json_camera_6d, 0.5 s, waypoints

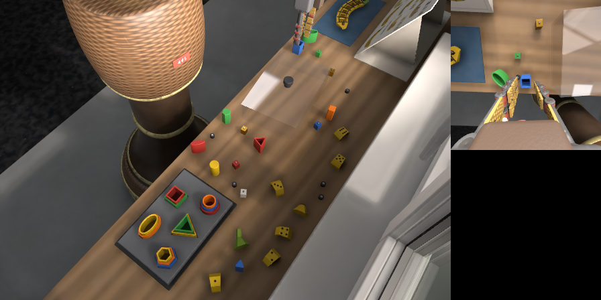R 252 -387 1220, 2 52 85, -54 72 -43, 39. Base. Camera 1684, -2 -52 -85
{"arm": {"position": [0.252, -0.387, 1.220], "rotation": [0.842, 0.451, -0.296, -0.539, 0.724, -0.430], "gripper": 0.039}, "base": [0.000, 0.000, 0.000]}

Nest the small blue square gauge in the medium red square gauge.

{"arm": {"position": [0.251, -0.375, 1.239], "rotation": [0.842, 0.451, -0.296, -0.539, 0.724, -0.430], "gripper": 0.039}, "base": [0.000, 0.000, 0.000]}
